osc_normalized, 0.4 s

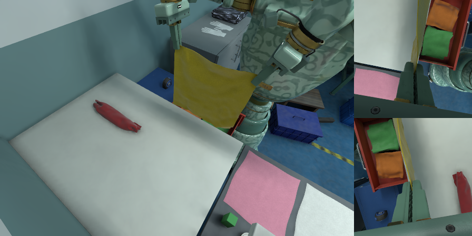R 434 -302 1128, 4 24 -97, 100 4 5, 2. L 420 -25 1117, 6 -31 -95, -100 -2 -6, 2. Base. Camera 854 4 1405, -50 -34 -79, -61 79 4

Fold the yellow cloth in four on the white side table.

[0.026, -0.001, -0.063, 0.000, 0.014, 0.000, 0.95, 0.025, -0.001, -0.056, 0.000, 0.007, 0.000, 0.95, 0.000, 0.000, 0.000]
